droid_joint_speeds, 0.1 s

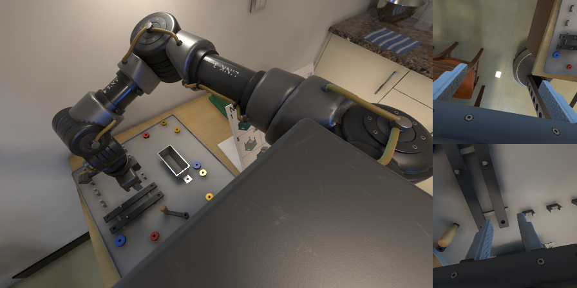R joints 91 -2 -112 95 -69 -2 98, 459 -3 93, 4 -2 -100, 100 -2 4, 37. L joints 151 50 -135 118 -80 33 136, 420 401 396, 0 0 -100, -17 -98 0, 110. Torso joints 807. Base. Head -42 56. Camera 103 -47 671, 42 -37 -83, -67 -74 0

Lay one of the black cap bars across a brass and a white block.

[-0.23, -0.33, -0.06, -0.51, 0.08, 0.06, -0.17, 0.66, 0.00, 0.00, 0.00, 0.00, 0.00, 0.00, 0.01, 0.00, 0.000, 0.000, 0.000, 0.00, 0.00, 0.00]
